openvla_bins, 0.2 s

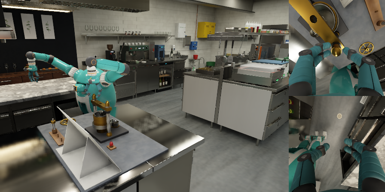R -1047 -150 1821, 0 95 30, -90 -14 41, 37, tips 0 -28 145, 12 26 147, -12 27 147. L -350 -1 1319, -1 96 30, -100 0 -1, 31, tips 0 24 145, 12 -23 146, -12 -23 146. Base. Camera 658, 0 -95 -30

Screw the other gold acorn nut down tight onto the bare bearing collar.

128 128 128 128 128 128 76 128 128 128 128 128 128 128 128 128 128 128 127 128 52 104 62 128 128 128 128 128 128 128 128 128 128 128 128
